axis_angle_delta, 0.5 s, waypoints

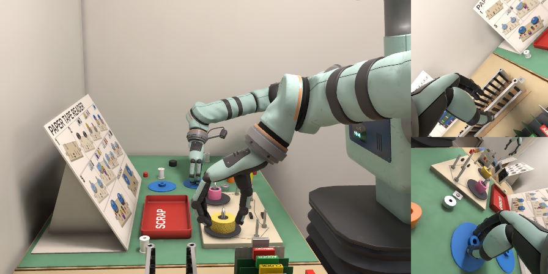R 448 -340 16, 0 0 -100, 25 97 0, 20, tips 13 21 105, 18 55 106, 4 53 105. L 449 251 174, 0 0 -100, -100 0 0, 35, tips 12 -15 105, 18 -63 105, 4 -63 105. Base. Camera 530 802 438, -9 -97 -25, -100 8 3

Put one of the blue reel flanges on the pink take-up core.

right position: -0.1 0.0 1.3; rotation: -0.92 0.24 0.32 0.2; gripper: 0.2; thumb: 0.0 0.2 -0.1; index: 0.0 -0.7 -0.1; middle: 0.0 -0.8 0.0
left position: 0.1 -0.1 0.0; gripper: 3.5; thumb: 0.0 0.0 0.0; index: 0.0 0.0 0.0; middle: 0.0 0.0 0.0
base: 0.0 0.0 0.0
